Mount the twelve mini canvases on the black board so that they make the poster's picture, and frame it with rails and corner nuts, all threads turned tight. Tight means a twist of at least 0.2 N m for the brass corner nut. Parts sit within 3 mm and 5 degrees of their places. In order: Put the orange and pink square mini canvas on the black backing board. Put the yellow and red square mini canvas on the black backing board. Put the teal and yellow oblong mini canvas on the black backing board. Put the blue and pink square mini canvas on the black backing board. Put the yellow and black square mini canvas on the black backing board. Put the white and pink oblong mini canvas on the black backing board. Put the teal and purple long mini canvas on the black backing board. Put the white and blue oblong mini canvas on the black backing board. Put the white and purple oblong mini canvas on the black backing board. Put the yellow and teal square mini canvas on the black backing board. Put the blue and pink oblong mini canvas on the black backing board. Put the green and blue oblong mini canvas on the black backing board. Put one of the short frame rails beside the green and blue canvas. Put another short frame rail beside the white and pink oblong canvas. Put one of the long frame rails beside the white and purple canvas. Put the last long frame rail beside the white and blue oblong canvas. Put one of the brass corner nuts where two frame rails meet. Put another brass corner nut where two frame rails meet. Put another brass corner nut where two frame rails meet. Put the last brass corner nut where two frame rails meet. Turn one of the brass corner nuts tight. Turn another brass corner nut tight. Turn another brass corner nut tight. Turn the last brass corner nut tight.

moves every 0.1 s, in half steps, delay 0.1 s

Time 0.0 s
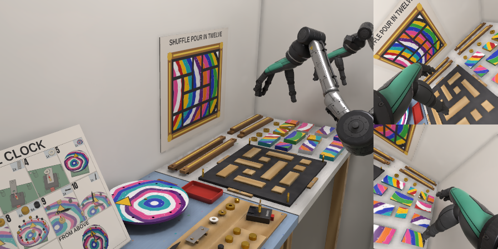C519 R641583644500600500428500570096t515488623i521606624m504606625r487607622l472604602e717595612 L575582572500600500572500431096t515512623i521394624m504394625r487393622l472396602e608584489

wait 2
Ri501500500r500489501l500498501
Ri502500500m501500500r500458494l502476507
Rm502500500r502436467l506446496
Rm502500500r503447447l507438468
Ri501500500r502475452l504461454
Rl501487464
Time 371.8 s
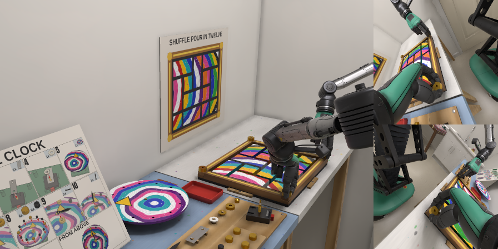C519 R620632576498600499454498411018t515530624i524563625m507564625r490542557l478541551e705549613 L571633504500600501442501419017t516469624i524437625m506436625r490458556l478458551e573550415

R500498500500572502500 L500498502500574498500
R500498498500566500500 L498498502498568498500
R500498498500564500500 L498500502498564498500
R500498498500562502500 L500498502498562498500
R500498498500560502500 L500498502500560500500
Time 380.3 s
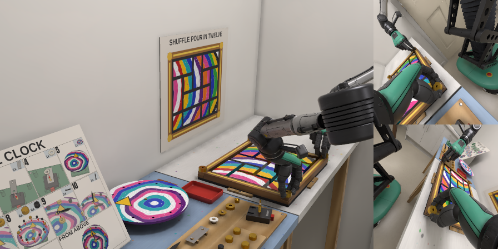C519 R619632577498600500425499434016t514532624i524565626m506561624r490542556l478542551e711548612 L571633505501600501418502443018t515470624i524438625m507437625r490457556l478458551e570552422

R505500490498562502500 L500498502498564498500
R505500490498560500500 L500498502500562500500
R505500490500560500500i498489497m500498500r500501500 L500498502500562500500e487502557
R503500490500568500500 L498498502498568500500
R501500490500578500500 L498498502498578500500
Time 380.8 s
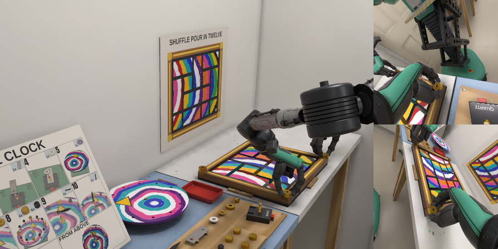C519 R620632577497600502401497484016t514532625i524564626m506561625r490543556l478542551e716551611 L571633505502600499400502495018t515470625i524438625m507437626r490457556l478458551e566553437

R499500490500586502500 L500498504498586498500e492498576
R499500490500596502500 L500498504498596498500e494486582
R497500492500608502500 L500500504498608500500
R495500492502614502500 L502500504498616500500e502482572
R492500493502614502500 L502498504498614498500
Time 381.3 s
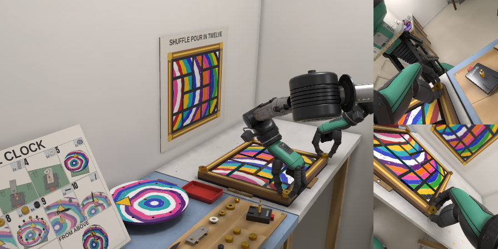C519 R620632577497600503423496563016t514531625i523564626m506561625r490543556l478542551e702562611 L571633505501600498429502571018t516470625i524437625m507437626r490457556l478458551e565551454

R492498495502596500500e399552478 L502498504496596498500t497489497
R492498495502572500500e425538478 L502500502498572500500
R492498495502540500500i499491497m501500500 L502500502498542500500
hold
L502498502498504500500
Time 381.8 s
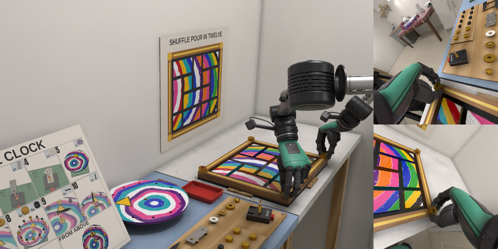C519 R620632576499600505476495597017t514531625i523563626m506562625r490543556l478542551e687570607 L571633505500600496485504599018t515470624i524437625m507436626r490457556l478458551e566548460

R494498500
Rt506511497i499492498 Lt498492498i500504499m499506498
R494498500500502502500t502504499i500497499m500499500 Lt499497499i500502499m500502499
R494498500500500502500t500499500i500501500m500501500 L500498500502494500500t500501500i500499500m500499500
R494498500500462500500i500501500 L500498500502458500500t500501500
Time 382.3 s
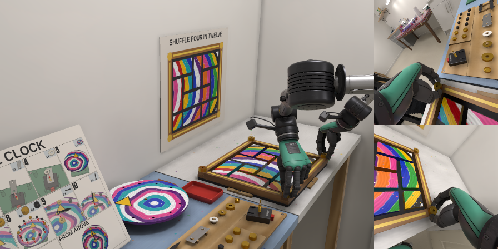C519 R620632576498600505477495597018t513530625i523564626m507562625r490543556l478542551e687571607 L571633506499600496486504599019t515470625i524437625m506436626r490457556l478458551e566548460

R496498500502416500500t501499500i500502500m500502500 L498498498502414500500t500502500i499498500m500499500e496512474
R500498500502390500500t501499500i500503500m500502500 L498498498500390500500t500503500i500497500m500498500
R504498498500382500500t501496500i500505500m500505500r500499501l500500501e611434517 L500498498500384500500t500505500i500495500m500496499r500501501l500500501
R504498498500380500500t500495499i500505500m500505500r500498503l500499504 L500498498502384500500m500496499r500502504l501502503
R504498498500382500500t500496499i500503500l501497504 L498498498502386500500i500498500m500498499r500501503l501503504e502504418
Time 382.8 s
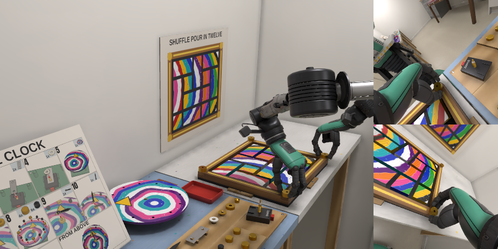C519 R619632576497600504415496553027t515525625i523568626m507567625r490543557l478542551e709557611 L571632505501600497419503559028t515475625i524432625m507432626r490458556l478458552e565552449

R504500500500398500500t500499500r500498506l500499504 L500500496502402498500r500501506l500501504
R502498500498416502500t501501500i500499500r500499505e526462500 L500500498502420498500l500500503
R500498500498428502500l500500502 L502502498500432500500r500500504l500500503
R500498500498434502500r500501503 L502500498500436500500t501500500r500500502e511494443
R502498498498436500500t500501500i501496499r500500502l500500502 L502498498502438500500r500500502
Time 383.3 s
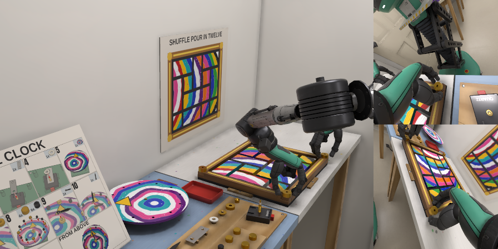C519 R620632576497600502403497476032t515524624i523572626m507569625r490540563l478540556e715549611 L571633505502600499401502486030t514476625i524431625m507430625r490459563l478460557e567552432

R500498502500438500500r500500502l500500502 L502498496502440500500l501500502
R498498502500440500500e476502504 L502500496502440500500r500500502
R498500500500432500500i500501500 L500502498500434500500r500501501
R500502500500420498500l501500501 L502502500500422500500r500501501
R500500500498410500500 L502500498500414500500e531488432
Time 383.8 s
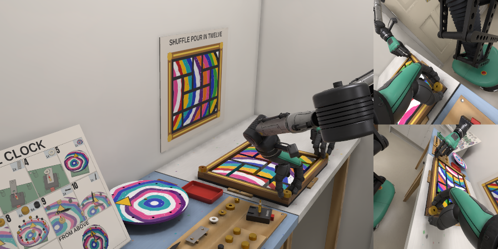C519 R620632576497600500432498427029t515524625i524569625m507569625r490540566l478540558e708549613 L571633505502600500424502435030t515476625i524431625m507430625r490459566l479461559e572551417

R500498498498414500500 L502500498500416502500
R500498498498422500500l500499501 L500500498502424502500
R498498500500428500500 L502500500502428502500
R498500502500432498500 L502500500500432502500
R498500502502434498500e434500493 L502500500500434500500
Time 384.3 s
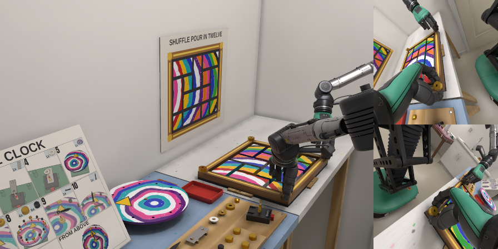C519 R620631576498600497496497400030t515524625i524569625m507569625r490540566l479539560e692552612 L571633504500600501484501401030t515476625i524431625m507430625r490460566l479461559e578548406

R500500502502436498500 L502500500502436500500
R500500500502438500500 L500500500502436502500
R498500500500432500500 L500498502500432502500
R498500500502426498500e435498481 L498498502500424502500
R498500500502418498500 L498498504502418502500
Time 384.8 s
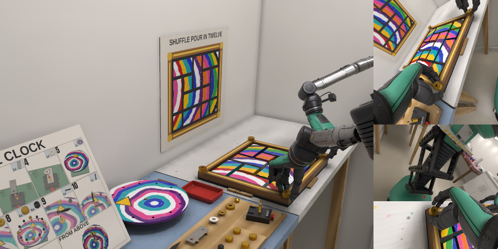C519 R620631576500600498552498415030t515524625i524569625m507569625r490540566l479539560e676553609 L572633504499600501541502409030t515476625i524431625m507430625r490460566l479461559e580552404

R498500500502406498500e430492472 L498498504502404502500e472528548
R498502500502392498500 L500498504502390502500
R498502498502384500500e436486469 L500498504502384502500
R500502498502386498500 L502500502500386500500e463552609
R500500498502406498500 L502500500498406500500
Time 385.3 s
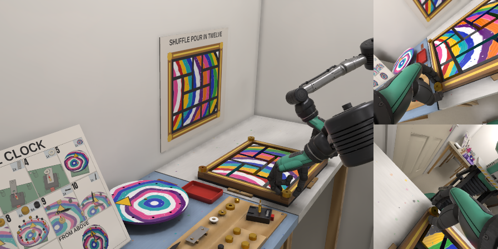C519 R619631576502600500599498487029t516525624i524569625m507569625r490540566l479539560e661550602 L571633505497600502597504475030t515476625i524431625m507430625r490460566l479461559e572562422

R500500498502432498500 L502498500496430502500
R500502498502462500500 L502502500496462500500
hold
R500500500500498500500 L500500498498498500500
hold
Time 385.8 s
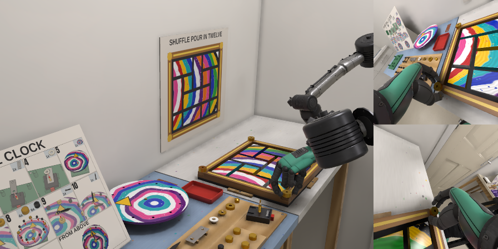C519 R619631576502600503596497529029t515525624i524569625m507569625r490540566l479539560e658549600 L571633505497600500598503517030t515476625i524431625m507430625r490460566l479461559e571567431

hold
Rt500503500i500498500m500497500 Lt500497500i500502500m500502500
R500498498500502500500t500505500i500496500m500495500 L500500500498502500500t500494500i500504500m500505500
Rt500505500i500496500m500495500 Li500504500
Rt500505500i500496500m500495500 Lt500495500i500505500m500505500
Rt499500500i500495500m500499500 Lt500498500i500505500m500505500
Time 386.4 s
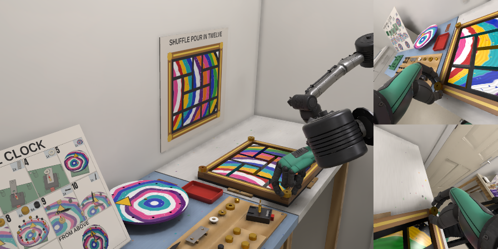C519 R619631576503600503596497528021t515529625i524565625m507565626r490540566l479539560e658549600 L571633505496600499599504516021t516471625i524435625m507435625r490460566l479461559e571567431

R500500500500508500500 L500500500500508500500t499500500i500505500m499500500
R502500500500546500500t500504499i500499500m500497499 L500500500500546500500t500496498i500501499m499501499
R502500500498586502500t501509498i500499499m500495498r500500499l500501498e525514516 L502502500500586500500t500491498i499502499m500503499r500500498l500500498e512454421
R502500502498610502500t502511497i499498499m499494498r500500497l501500497 L502500498498610500500t501486496i499504498m500506498r500500497
R502500502500616500500t503512497i499497499l501501497 L500500496498618500500t500488497m500505498l501500497
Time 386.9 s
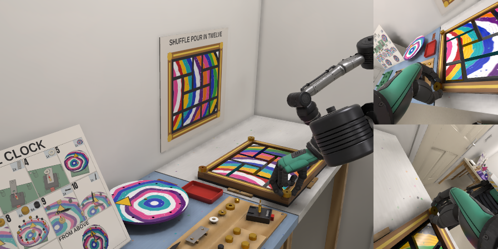C519 R619631575502600500598498479020t511529624i524564625m507564626r490540565l479539558e663551603 L571633505496600500594503467019t516470624i524437625m506436625r490460564l479460558e573560419

R502500504500618500500t507513497i499495499m499494498r500500497l501501497e564510531 L500500496500618498500r500500497
R504498506500614500500t507512497r500500497 L500502496500614498500t499489497i499505499m500505498r500500497l501499498
R505498508500598500500t509511498i499494499m500496499l500500498 L498500496500598498500l500500498e523464460
R508500505498578500500t505510497i499493498r500500497l500500498 L498500498500580498500t498490497r500500497l500500498
R508500505498568500500t505510498l500500498e563496519 L498502498500568498500
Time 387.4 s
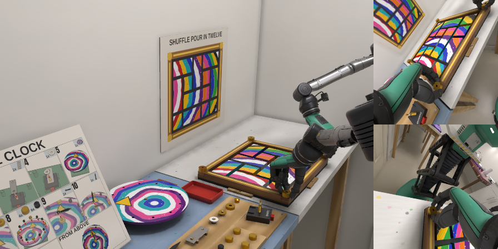C519 R619632575501600498545498411015t509533623i524564626m506561625r490540560l479540555e679553610 L571633505498600500532501405018t517469624i524437625m506436625r490460561l479460555e580550404

R508500503500564500500i499494498r500501497l500501498e561492515 L498502498500564498500r500499497l500499498
R508498503500562500500m500496498l500501498e561492513 L498502498500564498500
R508500501500562500500 L498500498500562498500
R508500501498562500500t506510498r499501498l500501498 L500500498500562498500t497490497r500499498l500499498
R508500499500570500500 L500500498500572498500
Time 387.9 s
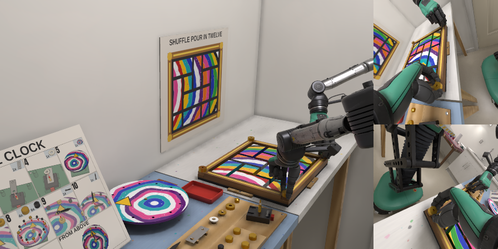C519 R619632576499600498491498400014t508533623i524564625m505561625r490541557l478541552e694552613 L571633504500600501478501403018t516469624i524436625m506436625r490459558l478459553e577547407

R508500499500584502500 L500500500500588498500
R508500499500592502500e578482498 L500500500500594498500i499506498r500499499
R508500497500584500500 L500498502500584498500
R506500494500572500500 L500498502500574498500
R506500494498566502500t505508498m501495498r500501500 L500498502500568500500
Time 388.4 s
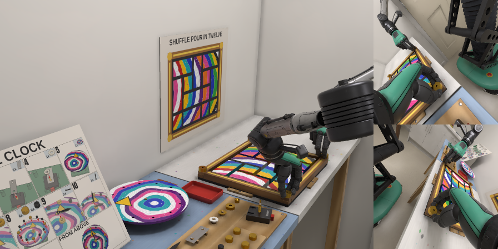C519 R619632576498600500427498431014t508534623i524564625m505561625r490542556l478542551e710549612 L571633505502600501419502442018t515469624i524437625m506436625r490458556l478458551e570550421

R507500492498564502500 L500498502500566500500
R505500492500562500500 L500498502498562500500
R505500490500562500500 L500498502498562500500e485502559
R505500490500562500500 L500498502498562500500
R505500492500570500500 L500498502498570500500
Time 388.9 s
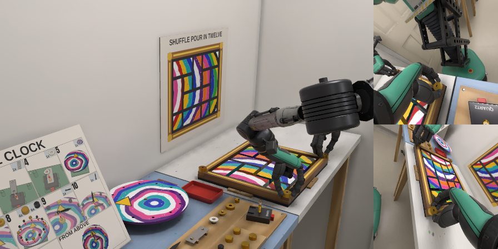C519 R620632577497600502402497481014t507534623i524563625m506561625r490543556l478542551e716550611 L571633505502600499400502494018t515469624i524437625m506436625r490458556l478458551e566552435

R503500492500580502500 L500498502498580500500e490496573
R501500492500590502500 L500498502500590500500
R499498492500602502500 L500498502500602500500
R499498492500612502500e404550500 L500498502498612500500e502490574
R497498492500616502500e384556491 L502498502498616500500
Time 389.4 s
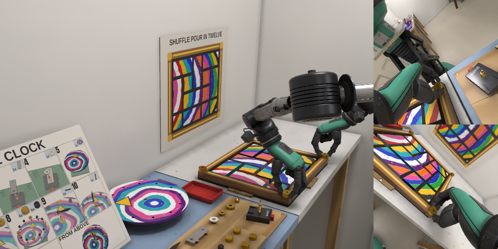C519 R620632577497600503420495560014t507533623i524563625m507561625r490543556l478542551e706560611 L571633505502600498428503569018t516469624i524437625m506436625r490458556l478458551e565551453

R496498494502608500500e387556481 L502498502498608500500
R494498494502586500500 L502498502498586500500t500491498r499499500
R494498494502560500500 L500498502498560502500
R494498494502530500500 L500498500498530502500
L500498500t498493498
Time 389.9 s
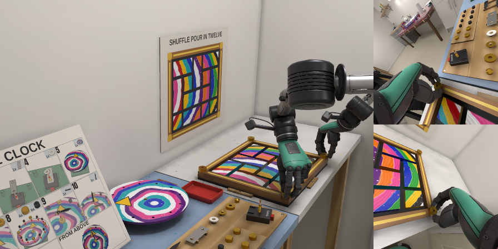C519 R620632576498600505474494596014t506533623i524563625m507561625r490543556l478542551e688570607 L571633506499600496485504599018t516469624i524436625m506436625r490457556l478458551e566548460

R494498496500500500500 L500498500500502500500t498494499i499505499m500504499
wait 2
Rt508509498i499496499
hold
L498498500
hold
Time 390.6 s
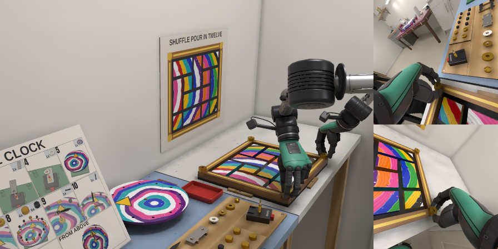C519 R620632576499600505475494597014t506533623i524563625m507561625r490543556l478542551e687570607 L571633506499600496486504599018t516469625i524436626m506436625r489457556l478458551e566548460

hold
Rt505505499i500497499m500497499 L498498498500498500500t499496499i499503499m500502499
Rt501501500i500499500m500499500 L498498498500488500500t500499500i500501500m500501500
Rt500499500i500501500m500501500 L498498498500452500500t500501500i500499500m500499500
Rt500498500i500502500m500502500 L496496498502414500500t500501500i500498500m500498500e496512474
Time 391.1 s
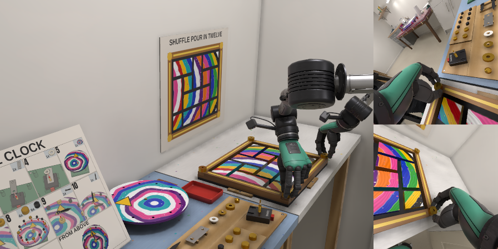C519 R620632576498600505475494597015t506533623i524564625m506562625r490543556l478542551e687570607 L571633506500600496480503598019t515470625i524436626m506435626r489457556l478458551e566549459

R496498498500498500500t501498500i500503500m500502500 L496496498502390500500t501502500i500498500m500498500
R498498498500490500500t501498500i500503500m500502500 L496498498500386500500t501502500i500497500m500497500
R498496498500452500500t504492500i500508500m500507499r500499502l500499502e535468517 L498500498500386500500t500507500i500494500m500494500r500501502l500501502e499510432
R502496498500412498500t508491501i500505500m500508499r500499504l500499503 L500500498502384500500i500495500m500494499r501503504l501502503
R504496500500392498500t509492501m500506500r500497505l501497504 L502500496502384500500m500496500r500502506l501502505e507498406
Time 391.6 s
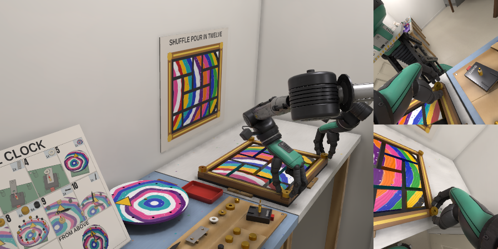C519 R619632576498600505455495589027t507527623i524570625m506568625r490542557l478541552e694565610 L570632505502600498408503540030t516475625i524431626m506430626r490458557l478459552e565552444

R506498500500386500500t506497501m500501501r500499506l501498505 L502500496502384500500m501500500r500501504l501501503
R504498500500384502500l500500503 L502500496502386502500i499500500r500500502
R504498498498388500500t501501500r500501503l500500503 L502500496502388500500r500500502l500500502e528492396
R502498500498404500500t500501500r500500502e546454500 L502500496502402500500
R500496502498420502500r500500502l501499502 L500500498502418500500t500499500r500500502
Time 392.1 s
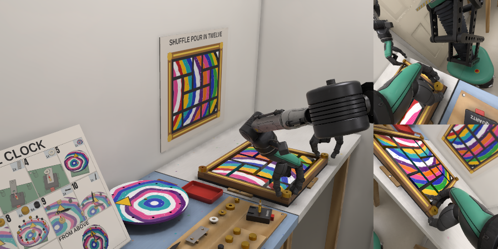C519 R620632575498600503401498512034t515522624i524571625m506571626r490541564l478539557e715553611 L571632505502600500417501445034t515478625i523429626m507429626r490460563l478461557e570550420

R500498502498428502500 L502500498502428500500r500500502l500500502
R500498502498432502500r500500501l500500501 L502500498502432500500r500500502
R498498502500436502500 L502500498500434502500r500500502
R498498504500438502500 L502500498500436502500l501500501
R500500502500438500500 L502500500500438502500
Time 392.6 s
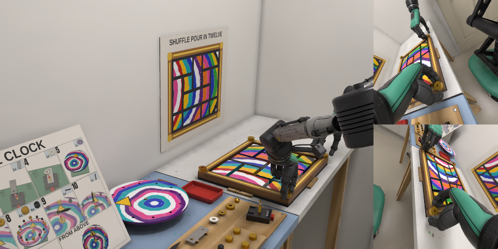C519 R620632575497600501412498453034t515522624i524571625m506571626r490540566l478539559e713547612 L571633504500600501465501406033t515477625i523429626m507429626r490460566l478461559e577548408

R500500502498438500500e474518502 L502500500502438500500
R500500500498438498500 L502500500502436500500e520512475
R500498500498436500500 L502500500502436502500
R498498500500428500500 L500500500500436502500
R498498500500410500500 L496496502502438502500
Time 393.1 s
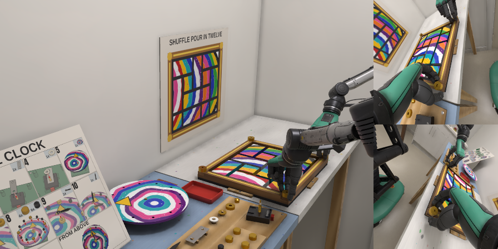C519 R620631576498600499450498413034t515522624i524571625m506571626r490540566l478539559e704551613 L571633504499600501519501402033t515477625i523429626m507429626r490460566l479461560e581551403

R498500500500394500500e404510496 L496498502502450502500
R498500500500388498500 L498500502502472502500
R498500502500396498500
R498500502500418498500
R500500502502444498500e449496488
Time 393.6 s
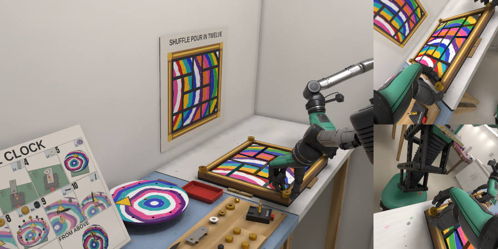C519 R620631576500600497536497407034t515522624i524571625m506571626r490540566l478539559e681554610 L570633505497600502547503412033t515477625i523429626m507429626r490460566l479461560e581552403

hold
R500500500502492500500
hold
R500500500
Rt500505500i500495500m500494500 Lt500494500i500506500m500506500
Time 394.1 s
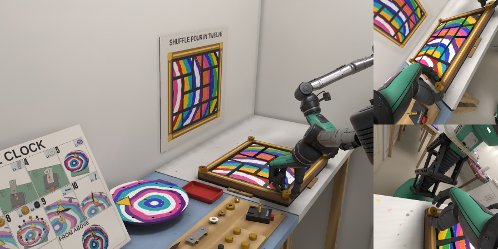C519 R620631576501600498552498415034t515522624i524571625m506571626r490540566l478539559e678553610 L571633505497600502546503411033t515477625i523429626m507429626r490460566l479461560e581552403

R502504502500502500500 L502502500500502498500
Ri500495500m500494500 L504502500t500494500i500506500m500506500
Rt500504500i500495500m500494500 L504500500502502498500t500494500i500506500m500506500
R500502500t500504500i500495500m500494500 L502500500t500499500i500506500m500506500
Rt500504500i500495500m500499499 Lt500498499i500502499m500502499
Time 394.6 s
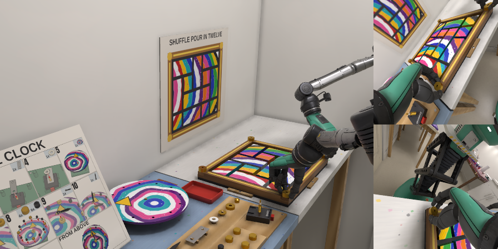C519 R620631576501600498551498414021t515528624i524564626m506564626r490540566l478539559e678553610 L571633505499600503545503411020t515471625i524436626m507436626r490460566l479461560e581552403

Rt500502500i499494500 Lt501488496i499506498m499505497r500500499l500500499
Rt501510497i499495498m500493497r500500499 Lt502476492i498510496m499510495r500500497l500500497
Rt502520493i498490496m499487495r500500497l501501498 Lt504469487i498515494m499514493
Rt503530488i497486494m499483493 Lt504470488r500500497
R500502500500510500500r500500497l501501497 L500500500498510500500i498515495m499514494r500500497l501499498
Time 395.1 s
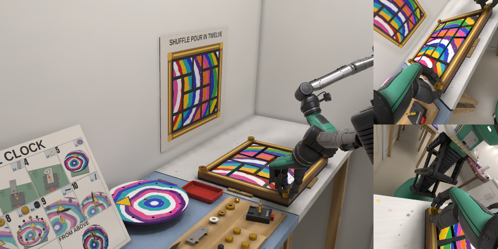C519 R620632576501600498551498414017t515530624i524562625m506563625r490540563l479540558e678553610 L571633504499600503545503411016t514469624i524437625m506437625r490460563l479461557e581552403

R500500500500530500500t503528489r500500497 L500500500498530500500l501499498
R500500500500548500500i498486495m499484493l500500498 L502500500500546500500r500500497l501499498
R500500500500554500500r500500497l500500498 L502500500500554500500i498516494r500500497l500500498
R500500500500554500500e547494510 L502500500500556498500
R500500500500554502500r500501497l500501498 L502500500500556498500r500499497l500500498
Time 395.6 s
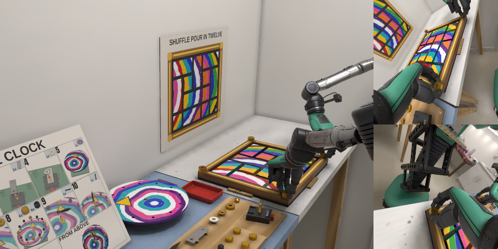C519 R620632576501600498517498401016t515531624i524561625m506563625r490540560l479540554e688553612 L571633504500600502509502400016t515468624i524437625m505438625r490460559l479460554e580550403

R500500500500546502500 L502500500500546500500
Rt502527489r500501498l500501498 L504500500500526500500
R498500502498508500500 Lr500499499l500499499
Rr500501498l500501498
hold
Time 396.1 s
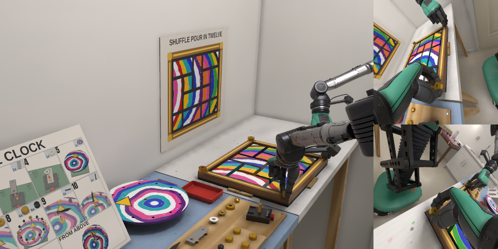C519 R620632576500600497496497400016t516531624i524561625m506563625r490542557l478541552e693553613 L571633505500600503489503401016t515469624i525437625m505438625r490458557l478459552e579550405

R500500500502510502500 L502500500500510500500r499499499l500499499
R500500500502530502500 L502500500500530500500
R500500500500536500500 L502498500500538500500
R498500500500522500500t501524491i498489496m500485494r499501500
Rt501525490i498488496 L504498500500508498500
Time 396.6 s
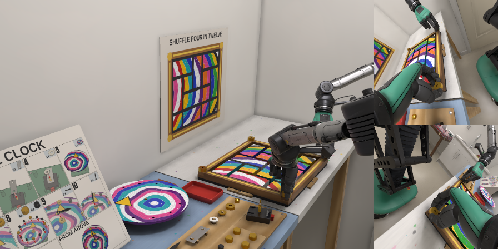C519 R620632575499600498477498403016t515531624i524561625m506563625r490542556l478542551e698553613 L571633505501600503471503404015t517468624i525437625m505439625r490458556l478458551e577550407

Rt501527489m499484493 Lt500472489r500499500
L504498500500502500500
hold
hold
R498500500500522500500 L502498500498522500500t499472488i496516494
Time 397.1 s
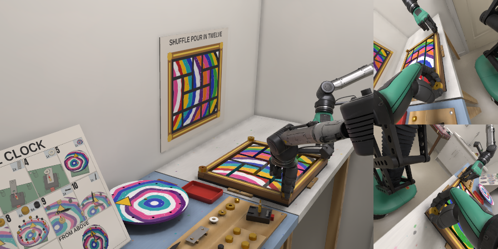C519 R620632576499600498477498403016t515531624i524561625m506563625r490543556l478542551e699553613 L571633505501600503470503405015t517468624i525437625m505439625r490457556l478458551e577550407

R500500500500540500500e530490500 L502498500498540500500
R500500500500532502500 L504498500500532500500
L502498500500514500500t498473488
R498500500500502500500 L502498500
R498500500
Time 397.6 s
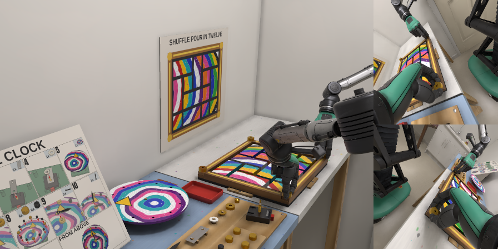C519 R620632576498600498458498409016t515531624i524560625m506562625r490543556l478542551e703551613 L571633505501600502452502412015t517468624i524437625m504439625r490457556l478458551e575551410

Lt497473489
hold
R500500500500500500500 L502498500500502498500
R500500500500518500500 L500498500500520498500
R500500498500536500500 L500498500500538500500
R500500498500532500500 L500498500500534500500t496473489
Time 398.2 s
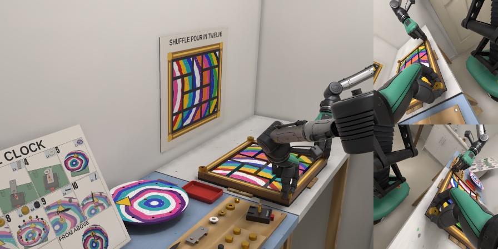C519 R620632575498600499447498415015t514531624i524560625m506563625r490543556l478542551e706551613 L571633505502600502441503419015t517468624i524437625m504439625r490457556l478458551e574552413

Rt501521493i498492497m500488496
L502498500
Rt502523492i498491497m500486495
R500500500500502500500t503528489i498489495m499484493 L502498500500504500500
R500502500500520500500 L502498500500520500500
